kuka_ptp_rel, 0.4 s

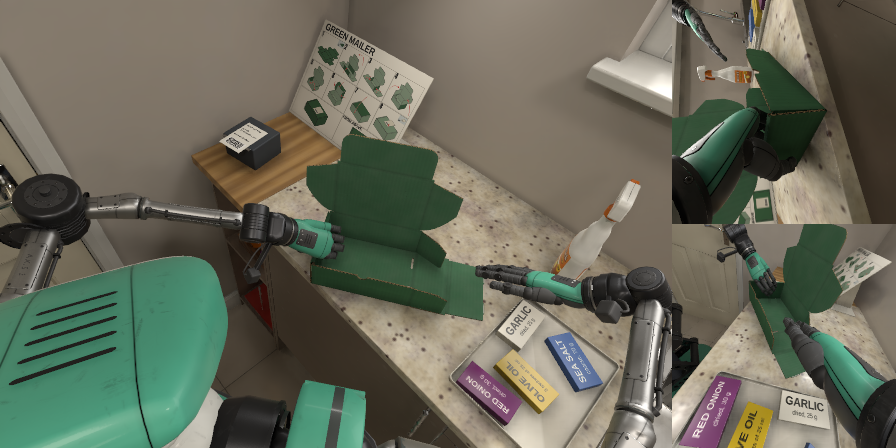R joints 102 93 -86 74 133 -95 -52, 379 -508 1027, -23 30 -92, 71 71 6, 30, tips 56 104 74, 27 144 97, 5 153 102, -18 145 97, -40 123 85. L joints 105 23 -104 102 64 -33 -17, 525 -113 953, 65 -6 -76, 15 99 4, 28, tips 15 -26 124, 21 -70 125, 4 -69 125, -13 -69 122, -28 -71 109. Torso joints 235. Base. Camera -49 -207 1708, 65 7 -76, 17 -98 5

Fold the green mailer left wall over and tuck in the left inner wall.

R: GRIP(29.8)
L: PTP_REL {A1 -0.31, A2 -1.10, A3 -0.11, A4 -2.49, A5 1.77, A6 0.76, A7 -2.14}
L: GRIP(27.0)
L: SET_index({index_x 0.0, index_y 0.9, index_z 0.1})
